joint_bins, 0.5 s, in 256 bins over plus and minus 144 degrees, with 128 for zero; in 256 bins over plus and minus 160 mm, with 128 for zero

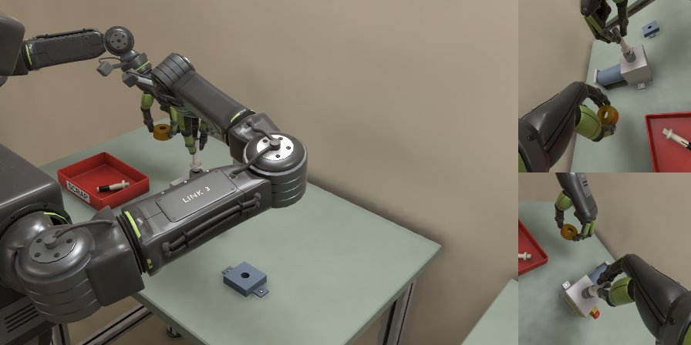R joints 102 20 -84 100 -111 80 -119, 497 27 187, 2 0 -100, 93 36 1, 5, tips 15 36 124, 24 55 125, 6 58 125, -10 43 56, -22 42 51. L joints 98 47 -89 81 114 -66 -36, 554 198 144, 1 1 -100, -41 91 1, 36, tips 15 -20 124, 24 -70 126, 6 -72 125, -10 -43 56, -22 -42 51. Torso joints 365. Base. Camera -224 -738 755, 66 54 -51, 65 -76 5

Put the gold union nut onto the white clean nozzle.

127 128 127 129 127 127 129 0 128 128 128 128 128 128 128 128 128 128 128 128 128 128 128 128 128 128 128 128 128 128 58 128 128 128 128 128 128 128 128 128 128 128 128 128 128 128 128 128 128 128
